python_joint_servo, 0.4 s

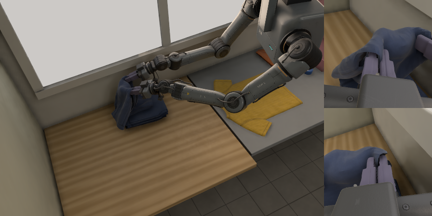R joints 31 1 -16 69 8 -28 8, 788 -159 235, 95 4 -32, 5 -100 0, 7. L joints 48 4 -54 57 1 -23 41, 772 -52 235, 86 -39 -33, -41 -91 0, 6. Torso joints 513. Base. Camera 687 1156 1355, -4 -68 -73, -99 15 -9
right.servo_j([0.533, 0.016, -0.273, 1.204, 0.139, -0.497, 0.137])
right.gripper.move(0.007)
left.servo_j([0.830, 0.067, -0.941, 0.990, 0.012, -0.395, 0.721])
left.gripper.move(0.006)
torso.move(0.513)
base.move(0.000, 0.000, 0.000)

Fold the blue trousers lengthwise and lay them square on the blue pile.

right.servo_j([0.418, 0.053, -0.262, 1.309, 0.091, -0.478, 0.149])
right.gripper.move(0.006)
left.servo_j([0.738, 0.083, -0.984, 1.086, 0.136, -0.438, 0.681])
left.gripper.move(0.005)
